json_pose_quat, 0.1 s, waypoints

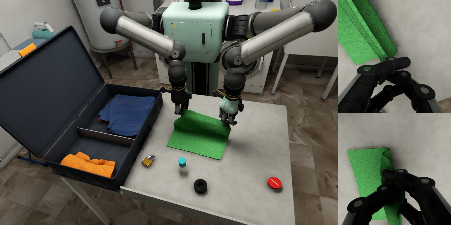R 426 18 137, -2 0 -100, -100 5 2, 0, tips 0 -2 144, 23 -9 140, 0 13 149, -23 -10 141. L 434 247 139, -3 1 -100, -84 55 3, 0, tips 0 -6 141, 23 12 140, 0 -18 151, -23 12 140. Base. Camera 1106 271 853, -65 -30 -70, -32 94 -10
{"right": {"position": [0.426, 0.018, 0.137], "rotation": [0.010, 0.690, -0.723, -0.007], "gripper": 0.000, "thumb": [0.000, -0.002, 0.144], "index": [0.023, -0.009, 0.140], "middle": [0.000, 0.013, 0.149], "ring": [-0.023, -0.010, 0.141]}, "left": {"position": [0.434, 0.247, 0.139], "rotation": [0.010, 0.475, -0.880, -0.009], "gripper": 0.000, "thumb": [0.000, -0.006, 0.141], "index": [0.023, 0.012, 0.140], "middle": [0.000, -0.018, 0.151], "ring": [-0.023, 0.012, 0.140]}, "base": [0.000, 0.000, 0.000]}

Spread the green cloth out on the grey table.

{"right": {"position": [0.428, 0.013, 0.129], "rotation": [0.019, 0.685, -0.728, -0.017], "gripper": 0.001, "thumb": [0.000, 0.020, 0.129], "middle": [0.000, -0.010, 0.139], "ring": [-0.023, -0.011, 0.140]}, "left": {"position": [0.441, 0.242, 0.130], "rotation": [0.023, 0.469, -0.883, -0.017], "thumb": [0.000, -0.019, 0.131], "middle": [0.000, 0.009, 0.139]}}
